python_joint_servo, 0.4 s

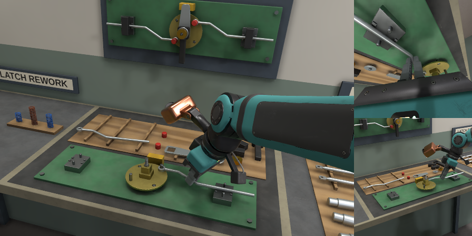R joints -32 -23 135 16 47 -37, 395 257 36, 21 36 -91, -87 50 0, 7. Camera -164 187 480, 87 18 -45, 23 -97 5
arm.servo_j([-0.552, -0.398, 2.350, 0.271, 0.826, -0.648])
arm.gripper.move(0.007)

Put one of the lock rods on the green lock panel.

arm.servo_j([-0.552, -0.396, 2.355, 0.271, 0.820, -0.650])
arm.gripper.move(0.000)
